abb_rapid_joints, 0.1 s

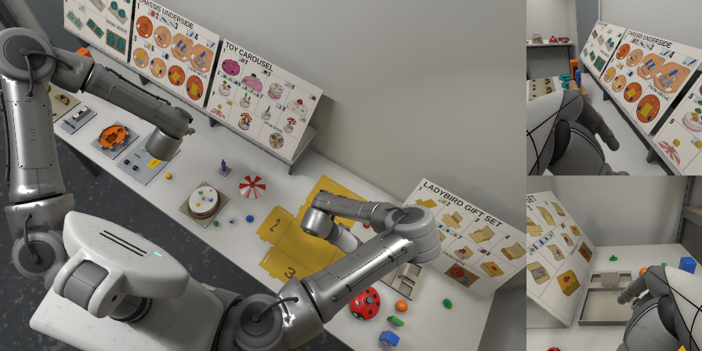R joints 82 61 -120 107 -126 87 29, 511 -457 923, 53 -30 -80, -50 -87 -1, 73, tips 9 -10 133, 16 112 134, 7 47 80, -11 43 71. L joints 119 54 -121 124 -125 73 0, 603 199 1143, 55 -26 -79, -43 -90 -1, 16, tips 15 -28 134, 16 -73 136, 7 -47 80, -11 -44 71. Torso joints 821. Base. Camera 54 -218 2015, 46 12 -88, 33 -94 4
T_ROB_R: MoveAbsJ [81.8,61.2,-119.8,107.0,-125.8,87.5,29.3], vmax, fine, tool0;
T_ROB_R: g_MoveTo 73.1;
T_ROB_R: Set_thumb [8.8,-9.8,133.1];
T_ROB_R: Set_index [16.3,112.1,134.1];
T_ROB_R: Set_middle [6.8,46.8,80.4];
T_ROB_R: Set_ring [-10.7,43.4,71.4];
T_ROB_L: MoveAbsJ [119.4,53.6,-121.4,123.7,-124.9,73.5,0.1], vmax, fine, tool0;
T_ROB_L: g_MoveTo 15.9;
T_ROB_L: Set_thumb [14.8,-27.9,134.4];
T_ROB_L: Set_index [16.5,-72.8,135.6];
T_ROB_L: Set_middle [6.7,-47.3,80.2];
T_ROB_L: Set_ring [-10.6,-43.5,71.2];
Set_torso [821.0];
Set_base [0.0,0.0,0.0];

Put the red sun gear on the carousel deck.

T_ROB_R: MoveAbsJ [81.8,61.1,-119.8,106.8,-125.7,87.4,29.1], vmax, fine, tool0;
T_ROB_R: g_MoveTo 71.8;
T_ROB_R: Set_thumb [8.6,-8.3,133.3];
T_ROB_R: Set_index [16.3,109.6,134.6];
T_ROB_R: Set_middle [6.8,47.0,80.1];
T_ROB_R: Set_ring [-10.7,43.3,70.9];
T_ROB_L: g_MoveTo 16.1;
T_ROB_L: Set_thumb [14.8,-27.5,134.4];
T_ROB_L: Set_index [16.3,-72.6,135.6];
T_ROB_L: Set_middle [6.6,-46.7,79.8];
T_ROB_L: Set_ring [-10.6,-43.5,71.4];
